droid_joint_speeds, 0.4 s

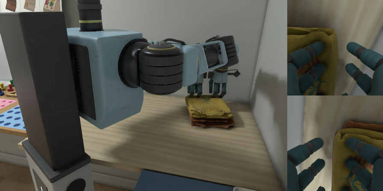R joints 91 6 -112 35 -68 67 -17, 663 -92 74, 16 15 -98, -71 -67 -22, 32, tips 18 -24 131, 19 24 131, -19 24 132, -19 -24 131. L joints 84 -8 -92 42 -105 86 94, 591 -10 72, 16 15 -98, 71 67 22, 32, tips 19 24 131, 19 -24 131, -19 -24 131, -19 25 131. Torso joints 656. Base. Camera -267 -528 465, 65 66 -38, 71 -71 -2

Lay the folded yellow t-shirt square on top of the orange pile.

[0.01, 0.00, 0.00, 0.01, 0.00, 0.00, 0.00, 0.72, 0.000, 0.000, 0.000, 0.000, 0.000, 0.000, 0.000, 0.001, -0.002, 0.000, 0.000, 0.000, 0.01, 0.00, 0.00, -0.01, 0.00, 0.00, -0.01, 0.72, 0.000, 0.000, 0.000, 0.000, 0.000, 0.000, 0.000, 0.000, 0.000, 0.000, 0.000, 0.000, 0.000, 0.000, 0.000, 0.000]
